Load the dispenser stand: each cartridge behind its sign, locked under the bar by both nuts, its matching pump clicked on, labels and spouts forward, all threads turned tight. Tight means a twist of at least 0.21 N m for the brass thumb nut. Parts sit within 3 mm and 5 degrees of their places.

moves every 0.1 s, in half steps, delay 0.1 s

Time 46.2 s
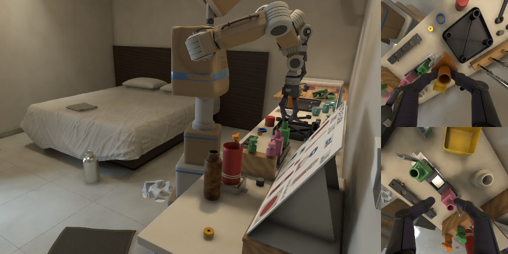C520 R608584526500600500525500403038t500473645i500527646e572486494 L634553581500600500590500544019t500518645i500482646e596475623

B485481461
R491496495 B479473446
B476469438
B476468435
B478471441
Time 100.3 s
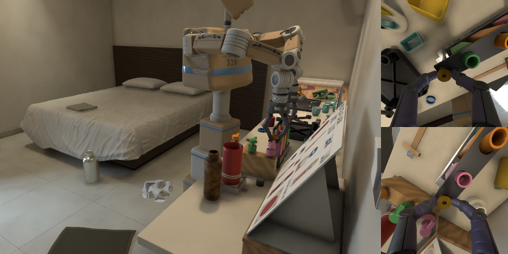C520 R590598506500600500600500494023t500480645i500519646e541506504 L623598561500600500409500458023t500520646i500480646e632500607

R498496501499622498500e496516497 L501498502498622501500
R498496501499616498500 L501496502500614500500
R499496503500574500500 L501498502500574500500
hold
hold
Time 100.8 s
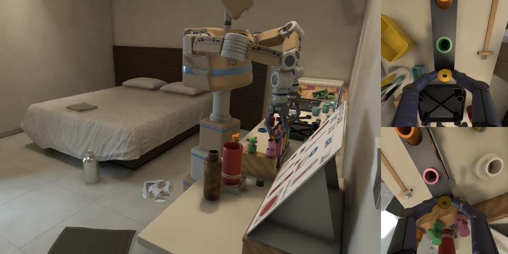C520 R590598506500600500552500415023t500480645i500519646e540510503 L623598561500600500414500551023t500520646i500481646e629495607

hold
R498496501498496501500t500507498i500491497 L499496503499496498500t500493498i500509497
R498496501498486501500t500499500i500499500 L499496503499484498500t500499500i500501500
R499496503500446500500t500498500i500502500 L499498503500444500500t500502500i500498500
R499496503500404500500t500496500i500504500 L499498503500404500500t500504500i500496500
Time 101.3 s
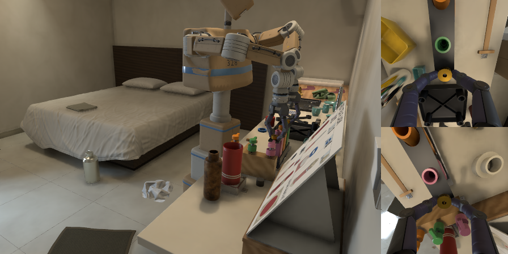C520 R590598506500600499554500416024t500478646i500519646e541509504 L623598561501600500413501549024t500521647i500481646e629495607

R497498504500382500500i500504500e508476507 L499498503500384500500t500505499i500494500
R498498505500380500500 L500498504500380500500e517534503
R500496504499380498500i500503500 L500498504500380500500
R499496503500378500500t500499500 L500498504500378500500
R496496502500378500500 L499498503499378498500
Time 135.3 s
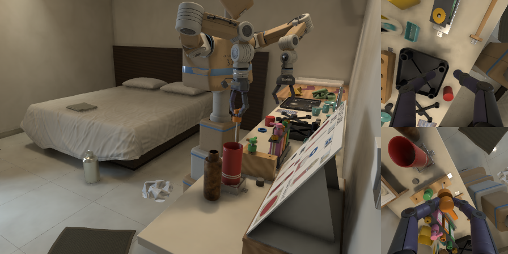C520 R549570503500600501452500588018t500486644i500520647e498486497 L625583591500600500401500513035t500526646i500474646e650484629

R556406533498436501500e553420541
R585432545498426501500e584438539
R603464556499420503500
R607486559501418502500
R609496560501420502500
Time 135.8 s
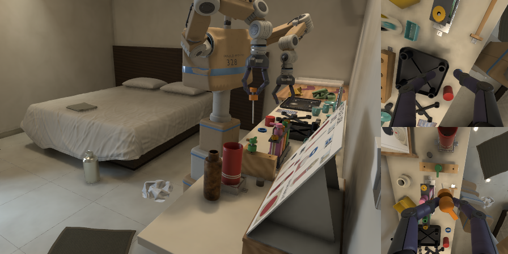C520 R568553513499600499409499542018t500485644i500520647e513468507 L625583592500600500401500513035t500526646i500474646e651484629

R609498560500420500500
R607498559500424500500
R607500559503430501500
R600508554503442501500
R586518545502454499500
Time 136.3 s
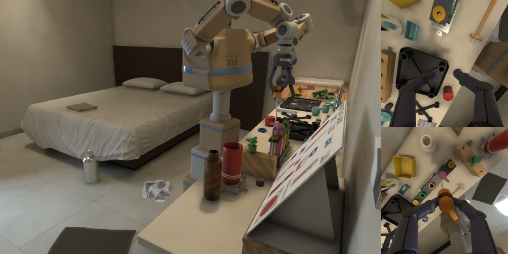C520 R597553528497600499404497474018t500485644i500520647e542467523 L625583592500600500401500513035t500526646i500474646e651484629

R553526527499474498500
R521530512t500526487
R504522503
R497510499
R496502500501500497500
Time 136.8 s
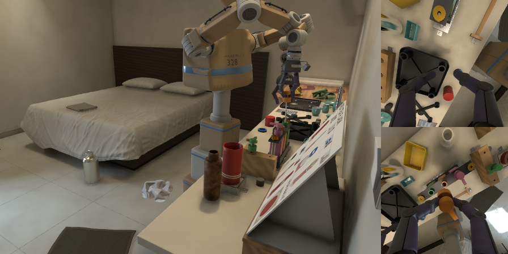C520 R608560533497600499409497459018t500485644i500520647e555472532 L625583592500600500401500513035t500526646i500474646e651484629

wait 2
R497496499
Rt500525488i500454468
hold
R496498500 L496496500
R493498499 L495496498
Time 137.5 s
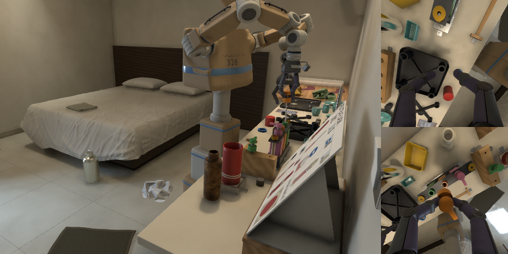C520 R607560533498600499409498459018t500485644i500520647e554473531 L625583592500600500401500513035t500526646i500474646e651484629

hold
hold
hold
R496508506496498506500
R495518509495494512500
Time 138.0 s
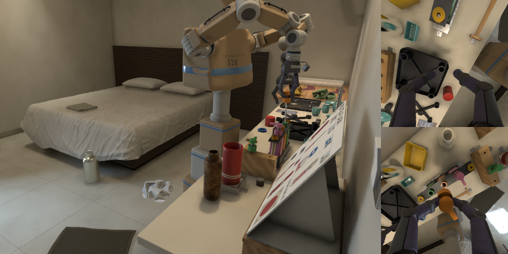C520 R607560533497600499409497459018t500485644i500520647e554472530 L625582591500600500401500513035t500526646i500474646e650484629

R497524508
R498528505
R496536500i500454467
R496544500
R496546500
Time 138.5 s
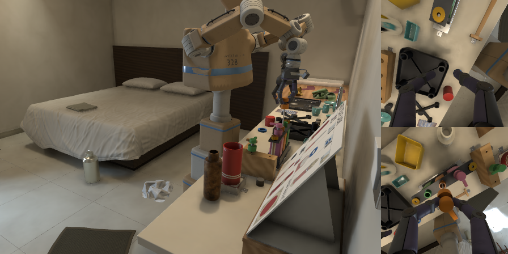C520 R607569534492600497410492456018t500485644i500520647e559477533 L625582591500600500401500513035t500526646i500474646e650484629

R498546501
R498536501
R496526502
R496520502
R496518502
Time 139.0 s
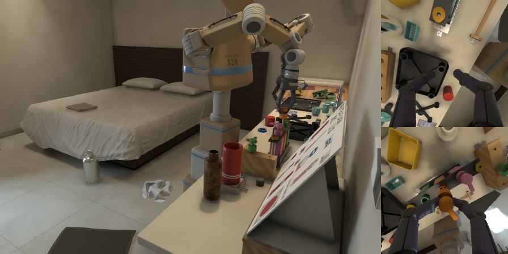C520 R607579534492600497410492456018t500485644i500520647e561484531 L625582591500600500401500513035t500526646i500474646e650484629

R498520501
R498520501t500524489i500453466
R496520502
R496518502
R496516502e508524498
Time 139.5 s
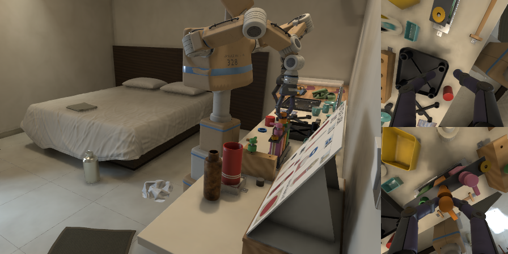C520 R607585534493600497410492456018t500485645i500519647e562488531 L625582591500600500401500513035t500526646i500474646e650484629

R496516502e507526496
R497518499
hold
hold
L498498501
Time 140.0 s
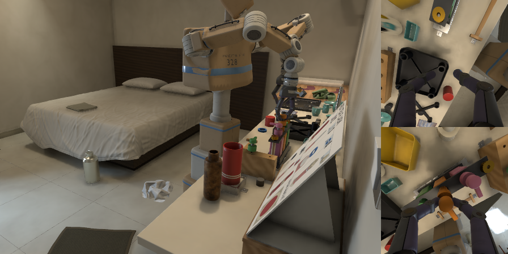C520 R607587534492600497410492456018t500485645i500520647e563491530 L625583591500600500401500513035t500526646i500474646e650484629

hold
R496510500500498500500
R496512500
R496516500
R496518500
R496518500
R496518500
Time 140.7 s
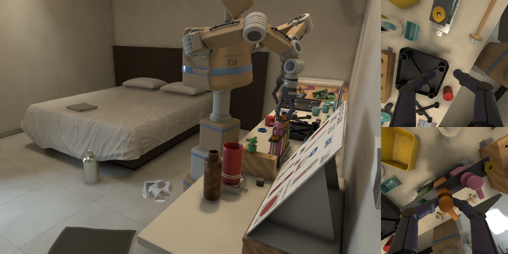C520 R607589534492600497411492456018t500485644i500520647e563492530 L625583591500600500401500513035t500526646i500474646e651484629

R496518500
R496518500
R496518500
R496518500
R496520500e506528499
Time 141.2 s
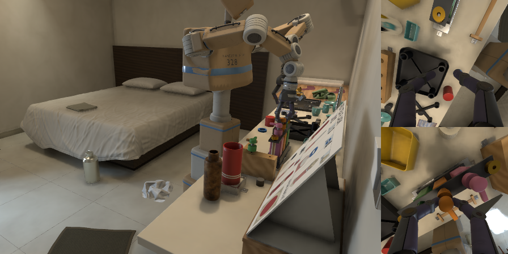C520 R607591534492600497411492456018t500485644i500520647e564494530 L625583591500600500401500513035t500526646i500474646e651484629

R496518502t500523490i500454465e505530497
R496514500
Rt500528485i500456472
hold
hold
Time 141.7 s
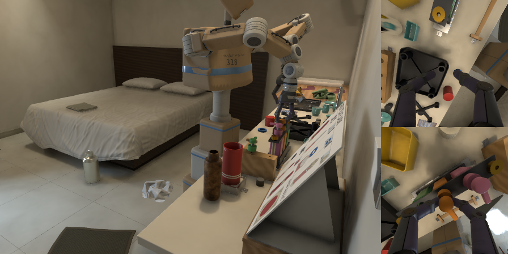C520 R607593534493600497411492456018t500485644i500520647e564496529 L625583591500600500401500513035t500526646i500474646e651484629

R496504500
R494494501
hold
R496494502
hold
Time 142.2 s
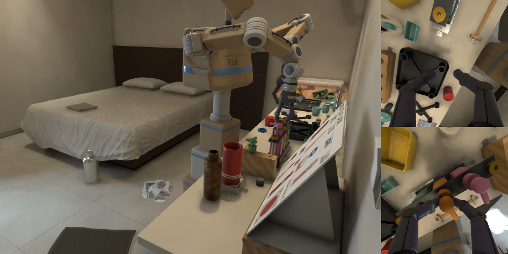C520 R607593533492600497411491456018t500486644i500520647e564496529 L625583591500600500401500513035t500526646i500474646e651484629

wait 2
Rt500521490i500464481
Rt500507497i500487495
Rt500499500i500501500
Rt500497500i500503500
Rt500495500i500505500
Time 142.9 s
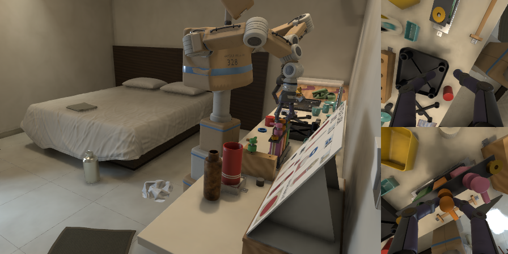C520 R607593534492600497411492456019t500485644i500521647e564496529 L625583591500600500401500513035t500526646i500474646e651484629

Rt500487501i500510499
Rt500485501i500510499
Rt500490501i500505499
Rt500497501i500501500
Ri500498500
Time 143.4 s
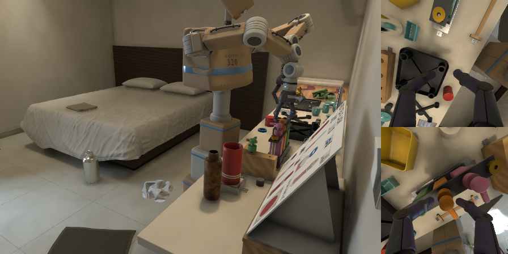C520 R607592534492600497411492456046t500470645i500532647e564496529 L625583591500600500401500513035t500526646i500474646e651484629

hold
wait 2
R496496493
R498490487
R498474487
R491456491t500501500i500499500
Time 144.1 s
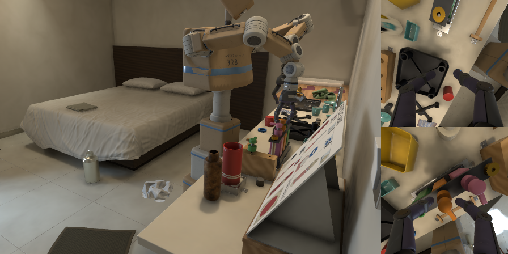C520 R607591532492600497411492456043t500470646i500530647e563495528 L625583591500600500401500513035t500526646i500474646e651484629

R471440476499506498500t500508498i500489497
R446438457499514498500t500501500i500498500
R425460437501522497500t500511497i500485496
R409482422500526496500t500497501i500503502
R404496418502530495500i500504501
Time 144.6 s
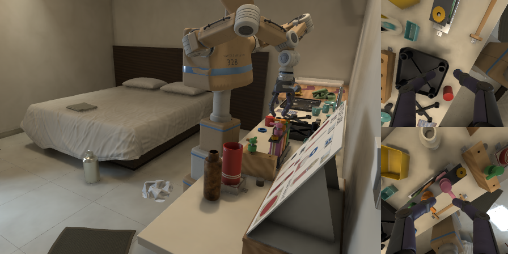C520 R595579521495600497406494466027t500477645i500521645e552486518 L625583591500600500401500513035t500526646i500474646e651484629

R401498417502532495500
R404500418500530496500
R409502422501528497500e406504459
R418524433501526497500
R438544450501518497500e444542472
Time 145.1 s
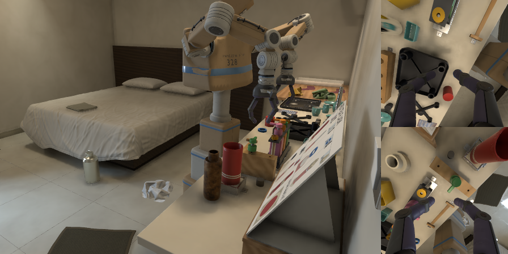C520 R570580499499600500400499493039t500472646i500527646e524486500 L624583591500600500401500513035t500526646i500474646e651484629

R463548469500510500500e472546480
R485540487
R498522501
R500508504
hold
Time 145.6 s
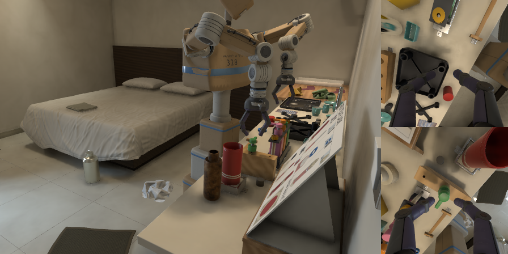C520 R564591493500600500400500500039t500472646i500527646e516494496 L625583591500600500401500513035t500526646i500474646e651484629

hold
hold
hold
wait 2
R501498506
R504498507
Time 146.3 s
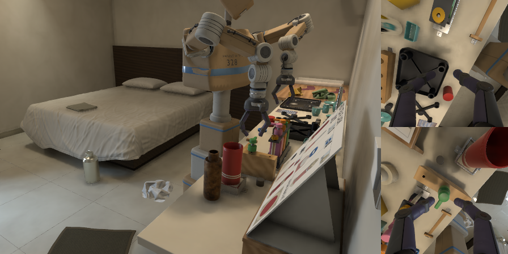C520 R564591493500600500400500500039t500472646i500527646e516494496 L624583591500600500401500513035t500526646i500474646e651484629

R503496505
hold
hold
hold
R499512503
R499526503
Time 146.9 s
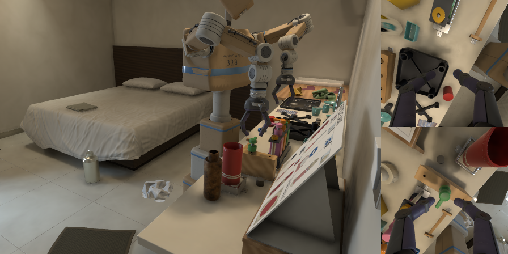C520 R564591493500600500400500500039t500472646i500527646e517494496 L624583591500600500401500513035t500526646i500474646e651484629

R499532503
R499532503499500498500
R499528503
R499520503
R500510504
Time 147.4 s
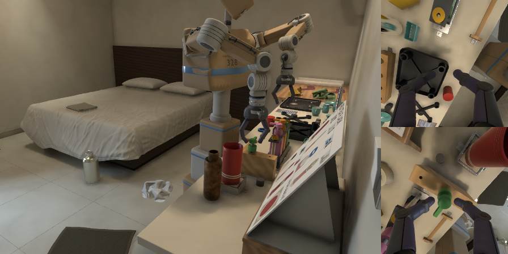C520 R564599493500600500400500500039t500472646i500527646e518499495 L624583591500600500401500513035t500526646i500474646e651484629

R500502504
hold
hold
Rt500506500i500495500
Rt500512500i500489500
Rt500512500i500489500
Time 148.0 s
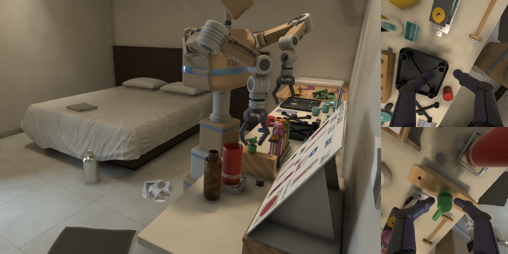C520 R564601493500600500400500500037t500473646i500527646e519501495 L624583591500600500401500513035t500526646i500474646e651484629

Rt500505500i500492500
Rt500508496i500487495
Rt500520490i500471485
Rt500530483i500459474
Ri500458474
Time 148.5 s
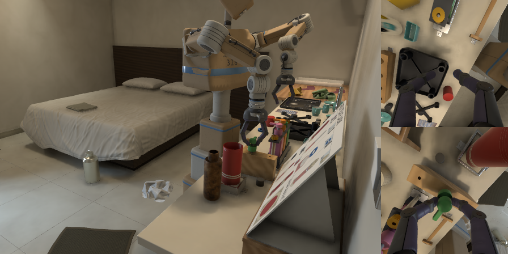C520 R564601493500600500400500500020t500482646i500519646e519501495 L624583591500600500401500513035t500526646i500474646e651484629

Rt500529484i500457473
hold
hold
R504476503 L504498522
R504452503 L510498544
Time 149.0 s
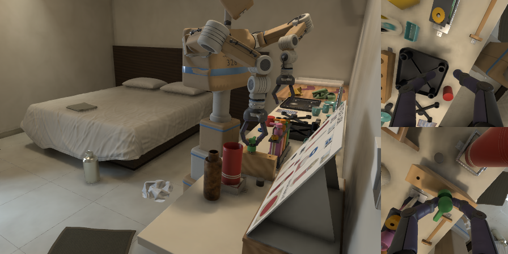C520 R564601493499600500400499500019t500484645i500519646e519501495 L624583591500600500401500513035t500526646i500474646e651484629

R504422505 L518498565
R504400505 L520498573
R504382503501498497500 L517498563
R504374505501492497500 L509498542
R509374509501474497500e490426525 L503498521
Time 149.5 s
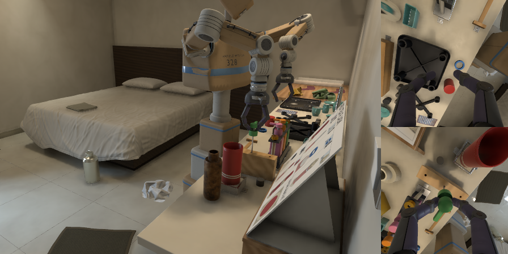C520 R564582493499600500400499499019t500484645i500519646e515490497 L628583605500600500401500513035t500526646i500474646e657483641

R516382519501458497500t500525487i500456471e505418538
R536402542500446500500e530426543 L499498503
R557426566500440500500e553446545
R573458580498436501500e570466544
R578484587498434501500e581482543
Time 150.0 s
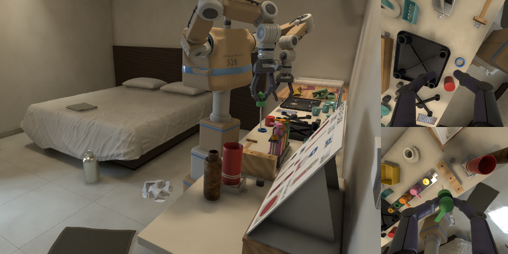C520 R572554501501600500408500461018t500486644i500520647e519471506 L629583608500600500401500513035t500526646i500474646e658483642

R583494593500428500500i500455470e588488548
R580498590500430500500
R579498588500432500500
R581498592500432500500
R580498590500436500500
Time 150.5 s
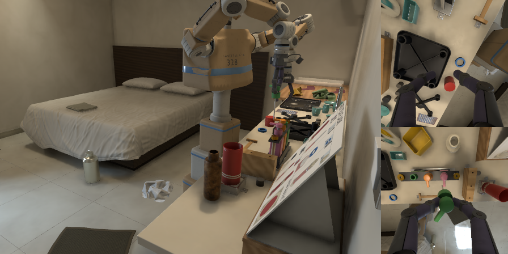C520 R594553525500600498450498414018t500486644i500520647e540467520 L629583608500600500401500513035t500526646i500474646e658483642

R579500588500442500500
R572508578500454500500
R559520567500464500500
R536528542499478498500
R513530518
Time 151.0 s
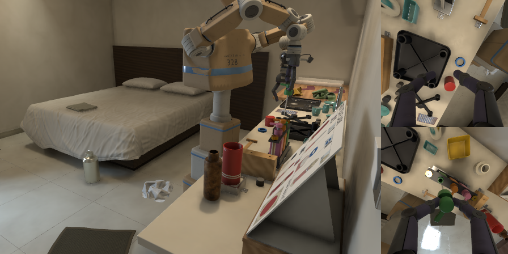C520 R614555546499600498496498400018t500486644i500520647e559471542 L629583608500600500401500513035t500526646i500474646e658483642

R500520504t500524488i500454469
R496508500
hold
hold
hold
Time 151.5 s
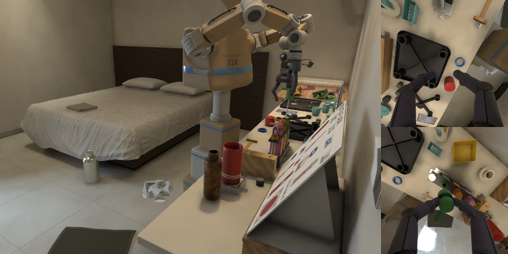C520 R616560549500600498499498400018t500486644i500520647e561473543 L629583608500600500401500513035t500526646i500474646e658483642

hold
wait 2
R495498498
R492500497
R492500497
R495498498t500524489i500454468
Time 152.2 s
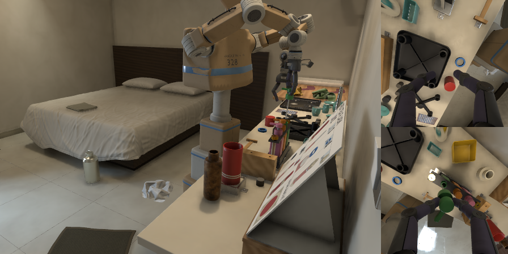C520 R616560549500600497499497400018t500486644i500520647e561473542 L629583608500600500401500513035t500526646i500474646e658483642

hold
hold
R493506504496504500500
R492514506488508499500e512518507
R494524505e517526503
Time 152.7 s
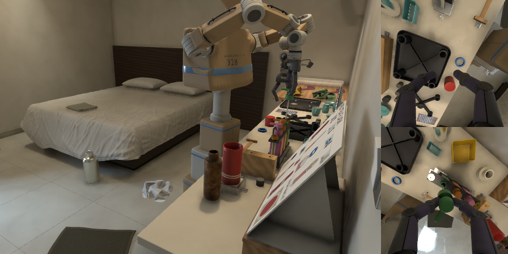C520 R616561548500600496498496400018t500485644i500520647e561474542 L629583608500600500401500513035t500526646i500474646e658483642

R495528503496502500500e514528497
R496536500
R495542498
R496546500
R496548500 L496496500
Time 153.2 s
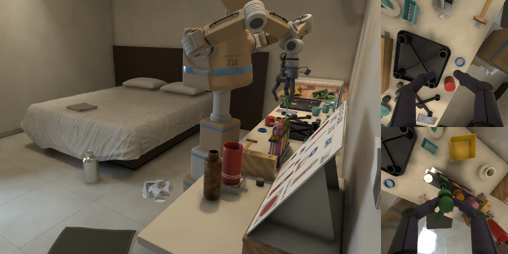C520 R615570549500600492495492400018t500485644i500520647e564480541 L629583608500600500401500513035t500526646i500474646e658483642

R496538500t500523489i500454467
R496526500
R496522502
R498520501
R496524500
